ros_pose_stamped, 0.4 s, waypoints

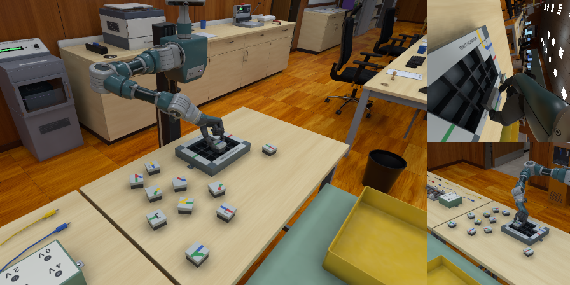R 504 -303 933, 62 -4 -78, 8 100 1, 27, tips 15 18 124, 16 74 125, 6 45 63, -10 43 56, -22 42 51. Base. Camera 1041 -1070 1515, -50 69 -53, 79 61 4
pose: {position: {x: 0.5036, y: -0.3026, z: 0.9332}, orientation: {x: 0.039, y: 0.943, z: -0.008, w: 0.330}}
gripper: {position: 0.0266}
thumb: {thumb_x: 0.0150, thumb_y: 0.0180, thumb_z: 0.1242}
index: {index_x: 0.0159, index_y: 0.0743, index_z: 0.1252}
middle: {middle_x: 0.0064, middle_y: 0.0450, middle_z: 0.0628}
ring: {ring_x: -0.0101, ring_y: 0.0433, ring_z: 0.0556}
little: {little_x: -0.0219, little_y: 0.0420, little_z: 0.0511}
base: {forward: 0.0000, left: 0.0000, turn_left: 0.000}

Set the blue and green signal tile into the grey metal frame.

pose: {position: {x: 0.5104, y: -0.2979, z: 0.9135}, orientation: {x: 0.011, y: 0.962, z: -0.049, w: 0.267}}
gripper: {position: 0.0107}
thumb: {thumb_x: 0.0180, thumb_y: 0.0380, thumb_z: 0.1202}
index: {index_x: 0.0178, index_y: 0.0544, index_z: 0.1203}
middle: {middle_x: 0.0064, middle_y: 0.0451, middle_z: 0.0628}
ring: {ring_x: -0.0104, ring_y: 0.0428, ring_z: 0.0556}
little: {little_x: -0.0212, little_y: 0.0410, little_z: 0.0517}
